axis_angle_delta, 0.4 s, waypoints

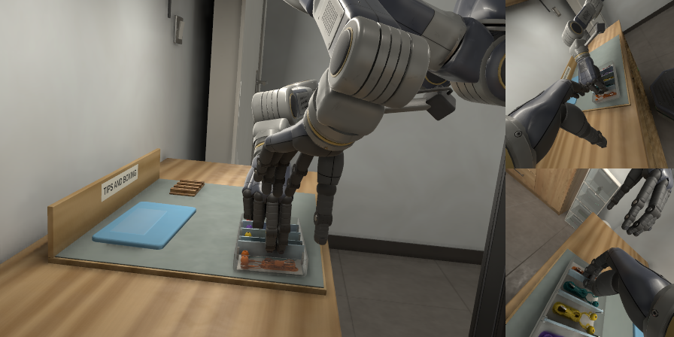R 383 258 46, -2 6 -100, -6 100 6, 0, tips 15 41 124, 24 53 125, 6 54 125, -10 43 56, -22 42 51. L 349 394 145, 8 -18 -98, -40 89 -20, 96, tips 15 12 123, 21 -106 124, 4 -106 125, -13 -107 122, -28 -104 102. Base. Camera 359 977 313, 9 -97 -21, -99 -11 8

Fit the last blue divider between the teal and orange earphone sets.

right position: 0.0 0.0 -0.2; rotation: 0.99 0.10 0.02 0.2; thumb: 0.0 0.5 -0.1; index: -0.1 -0.3 -0.1; middle: 0.0 -0.3 -0.1; ring: 0.0 0.0 0.0; little: 0.1 -0.1 0.1
left position: 0.0 0.0 0.0; rotation: 1.00 0.01 0.01 0.1
base: 0.0 0.1 0.0
